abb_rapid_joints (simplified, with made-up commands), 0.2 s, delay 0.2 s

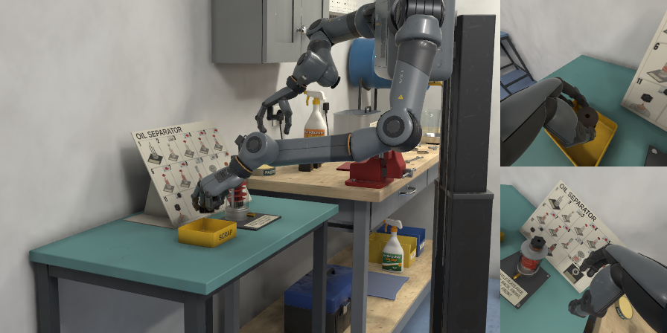R joints 58 69 -95 143 17 -85 117, 435 -137 259, 0 1 -100, 96 -29 0, 57, tips 17 10 124, 27 84 125, 6 83 125, -13 41 67. L joints 6 18 -27 85 -3 -42 78, 611 169 88, 21 -45 -87, -85 -52 6, 21, tips 17 -21 123, 26 -72 125, 6 -45 63, -14 -43 56. Torso joints 890. Base. Camera 445 1898 502, 3 -98 -17, -100 -3 0
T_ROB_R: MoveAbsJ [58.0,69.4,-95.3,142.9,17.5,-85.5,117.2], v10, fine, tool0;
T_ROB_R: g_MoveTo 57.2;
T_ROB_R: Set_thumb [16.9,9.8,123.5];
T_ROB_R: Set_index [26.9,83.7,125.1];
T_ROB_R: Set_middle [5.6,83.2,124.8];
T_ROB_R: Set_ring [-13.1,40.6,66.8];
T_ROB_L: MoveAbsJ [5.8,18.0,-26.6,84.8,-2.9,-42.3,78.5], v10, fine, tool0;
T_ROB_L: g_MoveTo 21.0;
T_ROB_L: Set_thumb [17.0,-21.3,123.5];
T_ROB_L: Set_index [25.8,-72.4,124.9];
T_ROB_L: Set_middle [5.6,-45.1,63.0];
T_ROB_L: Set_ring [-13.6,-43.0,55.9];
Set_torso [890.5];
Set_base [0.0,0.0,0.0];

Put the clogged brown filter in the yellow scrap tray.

T_ROB_R: MoveAbsJ [50.5,72.4,-90.2,145.7,14.2,-86.1,113.4], v150, fine, tool0;
T_ROB_R: g_MoveTo 57.7;
T_ROB_R: Set_thumb [16.6,10.2,123.5];
T_ROB_R: Set_index [26.7,83.4,124.7];
T_ROB_R: Set_middle [5.6,83.4,124.8];
T_ROB_R: Set_ring [-13.2,40.6,66.9];
T_ROB_L: MoveAbsJ [5.7,18.0,-26.6,85.1,-3.1,-42.4,78.5], v10, fine, tool0;
T_ROB_L: g_MoveTo 6.0;
T_ROB_L: Set_thumb [19.1,-33.5,121.5];
T_ROB_L: Set_index [24.7,-60.2,122.4];
T_ROB_L: Set_middle [5.6,-45.2,63.0];
T_ROB_L: Set_ring [-13.5,-43.0,55.9];
